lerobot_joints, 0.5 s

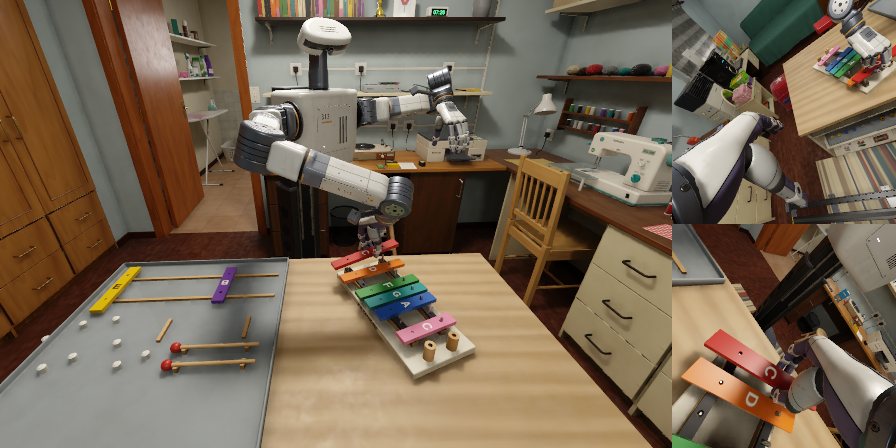R joints 92 40 -111 84 129 -85 -126, 481 -191 86, 4 11 -99, -94 34 -1, 26, tips 15 26 124, 24 67 125, 7 67 125, -10 42 56, -22 42 51. L joints 99 68 -76 129 -94 75 -144, 451 201 308, 0 0 -100, -88 48 0, 96, tips 15 12 123, 21 -106 124, 4 -106 125, -13 -107 122, -28 -104 102. Torso joints 706. Base. Camera 935 -762 533, -65 62 -45, 69 72 -1
{"right_j1.pos": 91.6, "right_j2.pos": 39.8, "right_j3.pos": -110.6, "right_j4.pos": 84.4, "right_j5.pos": 128.6, "right_j6.pos": -84.9, "right_j7.pos": -126.4, "right_grip.pos": 27, "right_thumb_x.pos": 15.0, "right_thumb_y.pos": 26.2, "right_thumb_z.pos": 124.3, "right_index_x.pos": 23.6, "right_index_y.pos": 66.8, "right_index_z.pos": 125.0, "right_middle_x.pos": 6.6, "right_middle_y.pos": 66.8, "right_middle_z.pos": 125.0, "right_ring_x.pos": -10.4, "right_ring_y.pos": 42.2, "right_ring_z.pos": 55.9, "right_little_x.pos": -22.1, "right_little_y.pos": 42.3, "right_little_z.pos": 50.8, "left_j1.pos": 99.0, "left_j2.pos": 67.5, "left_j3.pos": -75.6, "left_j4.pos": 129.1, "left_j5.pos": -94.1, "left_j6.pos": 74.9, "left_j7.pos": -144.3, "left_grip.pos": 100, "left_thumb_x.pos": 15.0, "left_thumb_y.pos": 12.0, "left_thumb_z.pos": 123.1, "left_index_x.pos": 21.1, "left_index_y.pos": -105.6, "left_index_z.pos": 124.2, "left_middle_x.pos": 4.0, "left_middle_y.pos": -106.2, "left_middle_z.pos": 125.3, "left_ring_x.pos": -12.6, "left_ring_y.pos": -106.9, "left_ring_z.pos": 121.5, "left_little_x.pos": -28.2, "left_little_y.pos": -104.4, "left_little_z.pos": 102.2, "t1.pos": 706.0, "forward.pos": 0.0, "left.pos": 0.0, "turn_left.pos": 0.0}

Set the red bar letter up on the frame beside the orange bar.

{"right_j1.pos": 90.3, "right_j2.pos": 39.1, "right_j3.pos": -110.4, "right_j4.pos": 83.5, "right_j5.pos": 127.8, "right_j6.pos": -84.3, "right_j7.pos": -127.5, "right_grip.pos": 12, "right_thumb_x.pos": 16.0, "right_thumb_y.pos": 37.6, "right_thumb_z.pos": 121.8, "right_index_x.pos": 23.0, "right_index_y.pos": 61.7, "right_index_z.pos": 124.0, "right_middle_x.pos": 6.4, "right_middle_y.pos": 61.2, "right_middle_z.pos": 123.1, "right_ring_x.pos": -10.6, "right_ring_y.pos": 42.4, "right_ring_z.pos": 55.8, "right_little_x.pos": -21.5, "right_little_y.pos": 41.8, "right_little_z.pos": 51.1, "left_j1.pos": 99.0, "left_j2.pos": 67.6, "left_j3.pos": -75.6, "left_j4.pos": 129.1, "left_j5.pos": -94.1, "left_j6.pos": 74.8, "left_j7.pos": -144.2, "left_grip.pos": 100, "left_thumb_x.pos": 15.0, "left_thumb_y.pos": 12.0, "left_thumb_z.pos": 123.1, "left_index_x.pos": 21.1, "left_index_y.pos": -105.6, "left_index_z.pos": 124.2, "left_middle_x.pos": 4.0, "left_middle_y.pos": -106.2, "left_middle_z.pos": 125.3, "left_ring_x.pos": -12.6, "left_ring_y.pos": -106.9, "left_ring_z.pos": 121.5, "left_little_x.pos": -28.2, "left_little_y.pos": -104.4, "left_little_z.pos": 102.2, "t1.pos": 706.1, "forward.pos": -0.1, "left.pos": -0.1, "turn_left.pos": 0.0}
